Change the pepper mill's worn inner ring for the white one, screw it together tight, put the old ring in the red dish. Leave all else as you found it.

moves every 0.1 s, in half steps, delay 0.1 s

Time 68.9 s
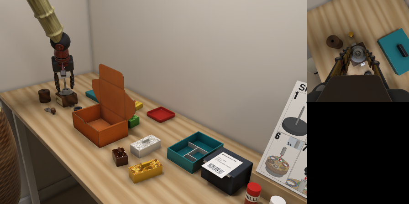C525 R392629572484590542594500535049e380483486

R483404498500492500500
R467414504499490498500
R450442505497490500500
R434482511497490500500
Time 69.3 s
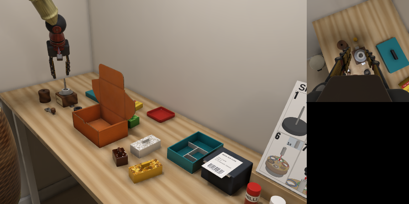C525 R387612572483590541591499541049e377471480

R422516512497488500500
R416548512497488500500
R424564511498488501500
R440568506498490501500
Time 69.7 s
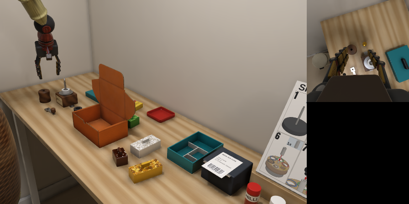C525 R370618575480591537588500548072e370472484

R457558502500492500500
R476538499
R490520498501498502500
R497508497501498502500
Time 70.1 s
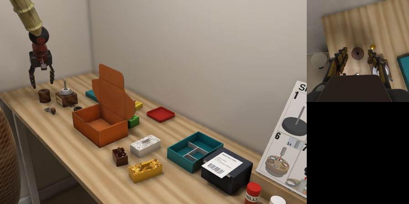C525 R362629576479591535586500552072e366480490

R500504497
hold
hold
hold
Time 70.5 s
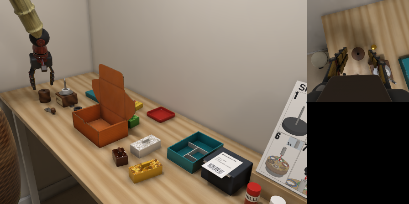C525 R362630576478591535585500553072e367482491

R502512496e501516517
R501532494e505528525
R501552494
R500560497
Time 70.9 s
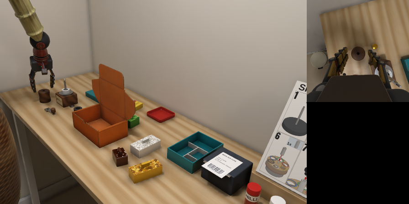C525 R362635576478591535585500553072e367484493

R502546499
R502528496
R502510496
R501504494
